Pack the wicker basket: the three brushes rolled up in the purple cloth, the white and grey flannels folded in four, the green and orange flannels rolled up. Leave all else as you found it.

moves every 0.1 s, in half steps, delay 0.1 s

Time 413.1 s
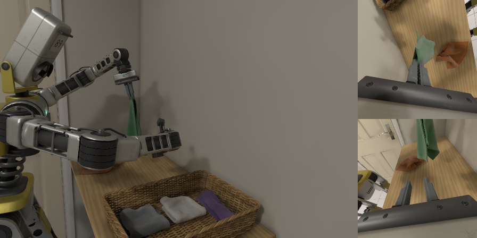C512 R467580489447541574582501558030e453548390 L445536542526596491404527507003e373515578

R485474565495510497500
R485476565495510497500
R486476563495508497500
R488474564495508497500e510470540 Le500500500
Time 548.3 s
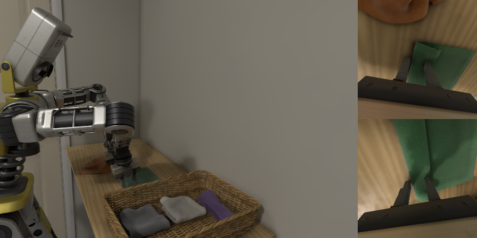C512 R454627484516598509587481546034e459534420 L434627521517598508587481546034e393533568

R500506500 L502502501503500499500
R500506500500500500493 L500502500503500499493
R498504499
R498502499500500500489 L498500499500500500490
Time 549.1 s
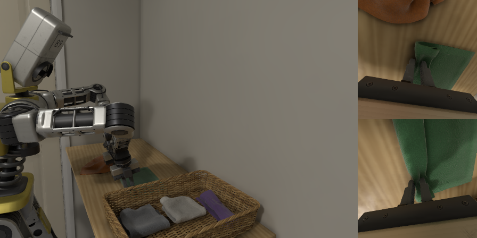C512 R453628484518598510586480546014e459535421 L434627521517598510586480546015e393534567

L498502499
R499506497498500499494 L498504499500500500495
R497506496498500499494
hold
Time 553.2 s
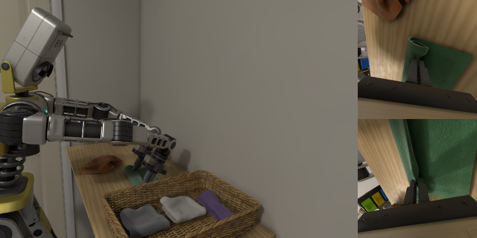C512 R467626491456587476577550541007e452553448 L450625529457587477577549541004e405555548

hold
R496500498501500498513 L498498499500500500516
R495498497 L495496497
R494496499502500496500 L493494496
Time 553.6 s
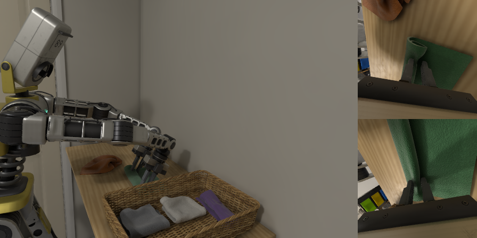C512 R466626490456587477577549541020e452553447 L449625529457587477577549541020e405555548

R496496500502500496500 L495496497501500498500
R504496502505500491500 L504498502505500491500e496480516
R512498507508500486500 L513498505509500484500
R518498508510500482500 L518498508510500482500
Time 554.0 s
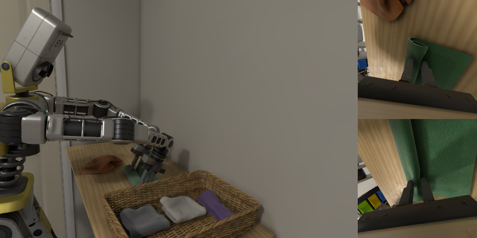C512 R467625491461590479579544542020e454551444 L449624529461590479579544542020e404552551

R518498510511500481504 L516498509510500482504
R512490507512500479500e511466472 L512488507511500481500
R505478503512500479500e512456466 L505480503512500479500
R501474498512500479500e509454464 L502474501511500476500
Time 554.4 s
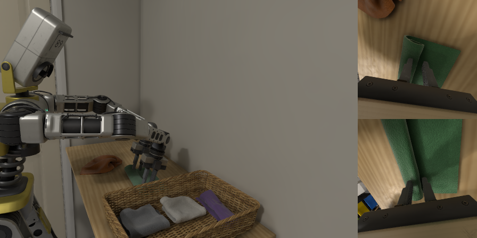C512 R470623492475596487585528545024e456545439 L452623531474596487584529545024e402547556

R500476500513500477512e507458463 L500476500511500476512
R491484495512500475500 L490484497514500475500
R483488493513500473500 L481488489514500474500
R478492490515500472500 L474492486515500472500
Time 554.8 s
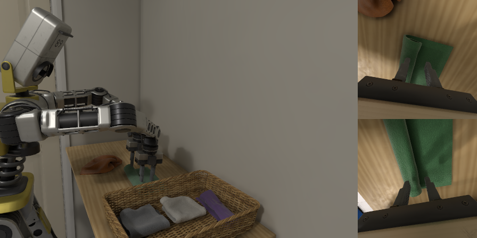C512 R469619492493600496588508547036e458536431 L451618530493600496588508547036e397537563

R476492489515500472500 L474492486515500472500e483452511
R477492487515500472500 L474494486515500472500
R478494490514500475500 L475494486514500475500
R485496494508500486500 L484496491506500485500
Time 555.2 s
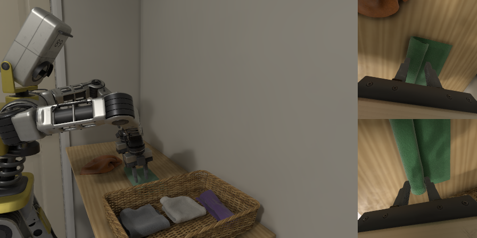C512 R464617489515599508587483547036e457528423 L445617527514599508587484547036e393527566

R496498500503500495500 L495500497503500495500
hold
hold
R496514498501500498500 L498514499501500498497
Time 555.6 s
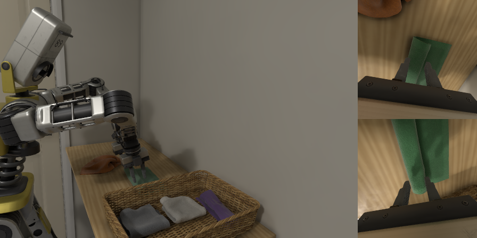C512 R463617489519598510586478546036e457526422 L444616526519598511586479546036e392525566

R496528498502500496500 L496526500500502496500
R496534498502500496500e504524505 L496532500500502496500
R496530498502500496500e505532498 L498530499503500495500
R496524498502500496500e506530494 L499526497e503524504
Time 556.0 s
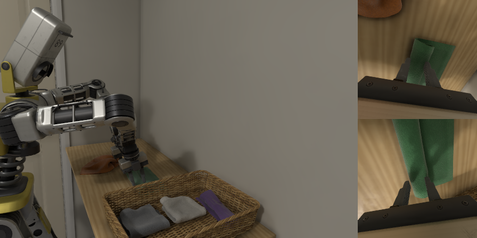C512 R462622489521597511586476546036e458529422 L443622526521597511586476545033e393527566

R500516500 L500518500e501530507
R502514501 L499516502
R500514500 L500514500
hold
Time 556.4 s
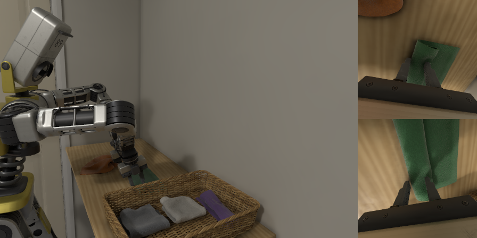C512 R462626489523597512585474546036e458533422 L443626526522597512586475545033e394532567

L500502500
R500502500
R500502500
hold
hold
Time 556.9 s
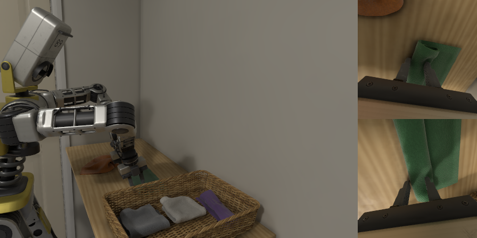C512 R462627488523597512585474546036e458534422 L443627526522597512586475545033e394533566

hold
R500502500 L500502500
R502504501
R502506501 L500502500
R502504501500500500492 L500502500501498498492
R500502500
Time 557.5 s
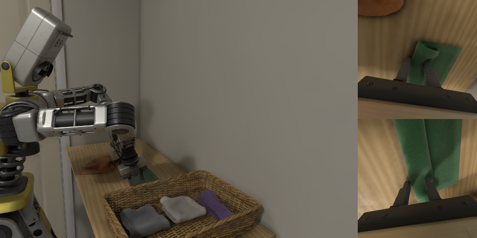C512 R462628489523597512585474546033e458535422 L443627526523597512585474545033e394533566

R498500499500500500490 L498500499500500500490
R496502498500500500490 L498500499500500500495
R498504499499500502496 L498500499500500500495
R498504499
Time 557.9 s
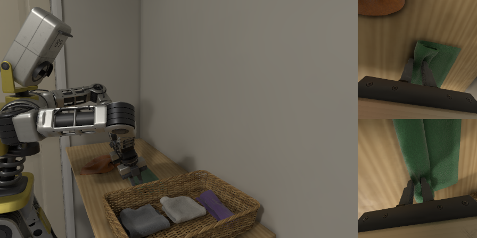C512 R462628489523597512585474546015e459535422 L443627526523596512585474546021e394533566

R498502499500500500493 L498502499499500502491
R496504498 L498502499
L498502499500500500494
L498502499500500500494
